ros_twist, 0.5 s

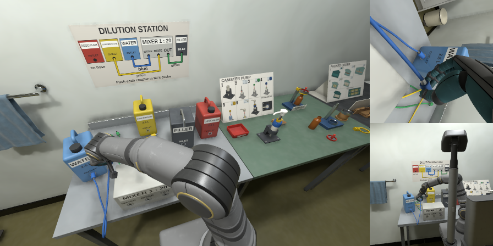R 428 332 164, 47 -29 -83, 20 95 -22, 12, tips 12 26 104, 19 50 106, 5 51 105. Base. Camera 20 136 658, 73 -21 -65, -27 -96 0

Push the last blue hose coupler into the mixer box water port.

twist: {linear: {x: -0.194, y: 0.052, z: -0.079}, angular: {x: -0.69, y: 0.14, z: 0.11}}
gripper: {position: 0.000}
thumb: {thumb_x: 0.000, thumb_y: 0.000, thumb_z: 0.000}
index: {index_x: 0.000, index_y: 0.000, index_z: 0.000}
middle: {middle_x: 0.000, middle_y: 0.000, middle_z: 0.000}
cmd_vel: {linear: {x: 0.000, y: 0.000}, angular: {z: 0.000}}
